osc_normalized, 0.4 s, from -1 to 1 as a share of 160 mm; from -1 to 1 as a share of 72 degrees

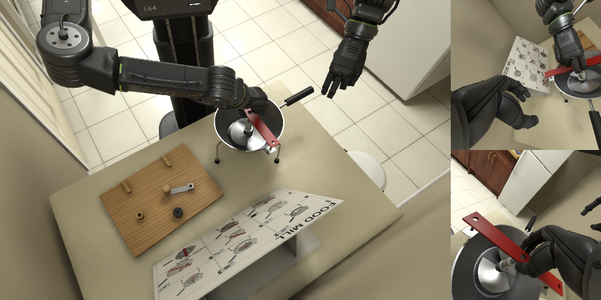R 389 168 194, 0 0 -100, -39 92 0, 21, tips 12 21 104, 20 55 105, 5 56 105, -8 36 47, -18 35 42. L 416 347 305, 0 0 -100, -85 53 0, 36, tips 12 -15 105, 20 -64 105, 5 -64 106, -8 -34 56, -18 -33 50. Base. Camera 849 50 857, -47 5 -88, 13 99 -1

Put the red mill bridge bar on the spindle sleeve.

[-0.005, 0.002, -0.025, 0.000, -0.006, -0.020, 0.84, 0.000, 0.000, 0.000, 0.000, 0.000, 0.000, 0.000, 0.000, 0.000, 0.000, 0.000, 0.000, 0.000, 0.000, 0.000, 0.000, 0.000, 0.000, 0.000, 0.000, 0.000, 0.10, 0.000, 0.000, 0.000, 0.000, 0.000, 0.000, 0.000, 0.000, 0.000, 0.000, 0.000, 0.000, 0.000, 0.000, 0.000, 0.000, 0.000, 0.000]
